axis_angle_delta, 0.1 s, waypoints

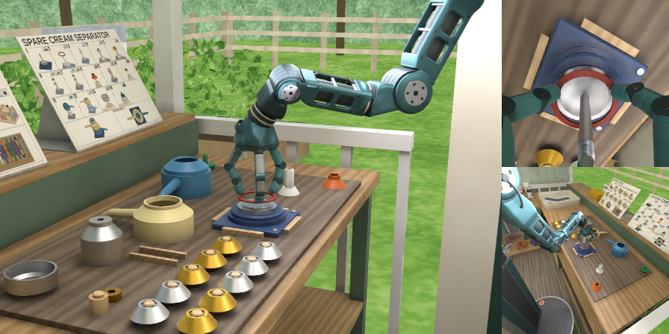R 343 387 87, -2 -1 -100, -93 -37 2, 65, tips 0 -41 151, 36 21 153, -35 20 153. Base. Camera -604 1316 491, 70 -67 -26, -69 -72 0

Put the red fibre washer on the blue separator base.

position: -0.1 0.0 -1.6; rotation: 0.41 -0.86 -0.30 0.9; gripper: 5.0; thumb: 0.0 0.3 -0.1; index: -0.8 -0.5 -0.2; middle: 0.8 -0.4 -0.2
base: 0.0 0.0 0.0
